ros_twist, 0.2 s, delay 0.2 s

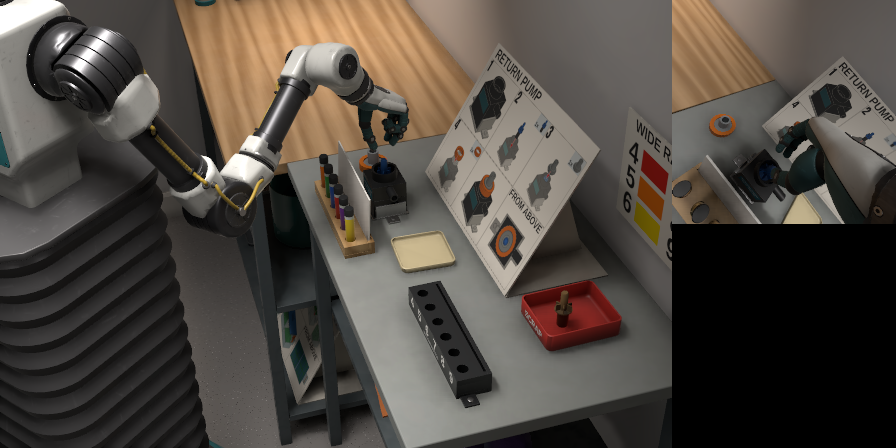R 520 -316 144, 0 0 -100, 94 -35 0, 22, tips 15 28 125, 24 65 125, 7 65 125, -10 40 66, -21 39 59. Base. Camera -807 -1240 1098, 64 51 -58, 59 -81 -6

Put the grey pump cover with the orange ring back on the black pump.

twist: {linear: {x: 0.161, y: 0.150, z: -0.061}, angular: {x: 0.00, y: 0.02, z: 1.03}}
gripper: {position: 0.032}
thumb: {thumb_x: 0.000, thumb_y: 0.000, thumb_z: 0.000}
index: {index_x: 0.000, index_y: 0.000, index_z: 0.000}
middle: {middle_x: 0.000, middle_y: 0.000, middle_z: 0.000}
ring: {ring_x: 0.000, ring_y: 0.000, ring_z: 0.000}
little: {little_x: 0.000, little_y: 0.000, little_z: 0.000}
cmd_vel: {linear: {x: 0.000, y: 0.000}, angular: {z: 0.00}}
